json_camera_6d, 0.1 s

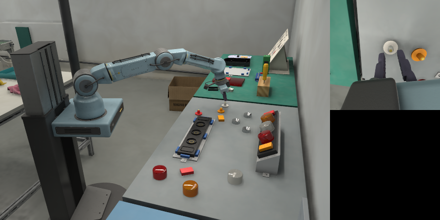R 349 -77 1696, 29 87 41, 0 43 -90, 25. Base. Camera 719, -4 -90 -42
{"arm": {"position": [0.349, -0.077, 1.696], "rotation": [0.958, -0.259, -0.125, -0.002, 0.428, -0.904], "gripper": 0.025}, "base": [0.000, 0.000, 0.000]}

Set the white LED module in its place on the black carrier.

{"arm": {"position": [0.349, -0.069, 1.697], "rotation": [0.958, -0.259, -0.125, -0.002, 0.429, -0.904], "gripper": 0.025}, "base": [0.000, 0.000, 0.000]}
